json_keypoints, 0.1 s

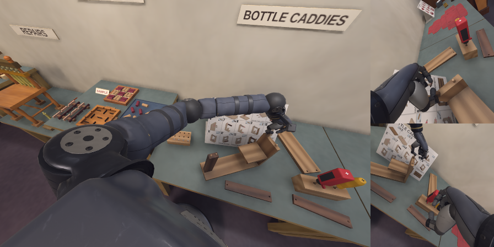R 468 -361 314, 0 1 -100, 88 48 1, 7, tips 18 31 106, 18 63 108, 7 44 74, -10 40 66, -21 39 59. L 649 -58 226, 0 0 -100, -73 68 0, 6, tips 17 -32 106, 18 -62 108, 7 -43 74, -10 -41 66, -22 -40 59. Base. Head 40 51. Camera 108 49 725, 48 41 -77, 64 -77 0
{"right": {"points": [467.7, -362.3, 434.4, 456.1, -367.9, 314.3, 479.9, -354.9, 314.5], "thumb": [17.6, 31.3, 106.4], "index": [17.9, 63.0, 107.6], "middle": [6.5, 43.8, 74.2], "ring": [-9.8, 40.0, 66.2], "little": [-21.5, 39.2, 59.3]}, "left": {"points": [649.2, -58.1, 345.7, 639.6, -49.1, 225.7, 658.7, -67.0, 225.7], "thumb": [17.4, -31.5, 105.9], "index": [18.2, -62.3, 107.7], "middle": [6.6, -43.1, 74.4], "ring": [-9.7, -40.6, 65.8], "little": [-21.6, -39.5, 59.3]}, "base": [0.0, 0.0, 0.000], "head": [0.699, 0.886]}

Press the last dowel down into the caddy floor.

{"right": {"points": [467.8, -361.9, 434.3, 456.2, -367.5, 314.3, 480.0, -354.6, 314.4], "thumb": [17.7, 31.2, 106.4], "index": [17.9, 62.0, 107.5], "middle": [5.7, 43.8, 73.8], "ring": [-9.8, 40.0, 65.9], "little": [-21.1, 39.2, 59.1]}, "left": {"points": [649.5, -56.9, 332.5, 639.7, -47.8, 212.6, 659.1, -65.8, 212.5], "thumb": [17.3, -31.9, 106.6], "middle": [6.6, -43.1, 74.5], "ring": [-9.8, -40.8, 65.3], "little": [-21.3, -39.6, 59.7]}, "head": [0.697, 0.887]}
